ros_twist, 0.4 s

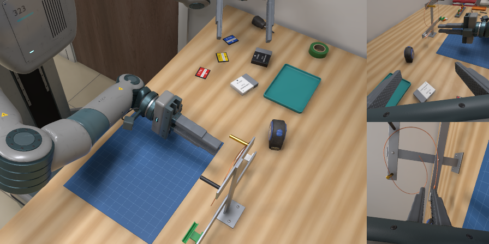R 717 -40 101, 99 1 -15, -15 0 -99, 15. L 615 285 172, 44 -72 -53, -84 -54 5, 128. Camera 915 -506 830, -32 53 -79, 83 55 3

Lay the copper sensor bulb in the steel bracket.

right_twist: {linear: {x: -0.037, y: 0.001, z: 0.038}, angular: {x: 0.00, y: 0.00, z: 0.00}}
right_gripper: {position: 0.015}
left_twist: {linear: {x: 0.000, y: 0.000, z: 0.000}, angular: {x: 0.00, y: 0.00, z: 0.00}}
left_gripper: {position: 0.128}
